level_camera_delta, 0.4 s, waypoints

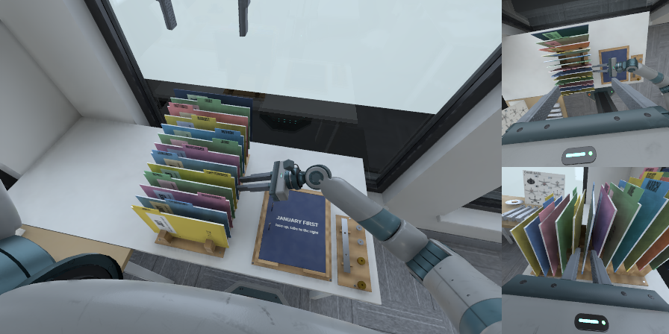R -30 638 379, -89 43 16, 20 5 98, 25. L -82 162 437, 0 100 0, 98 0 -20, 128. Base. Head 12 54. Camera 819, 0 82 58, 100 0 0

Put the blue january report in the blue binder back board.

R465515508500500500500 L499500500500500500500 B500500500
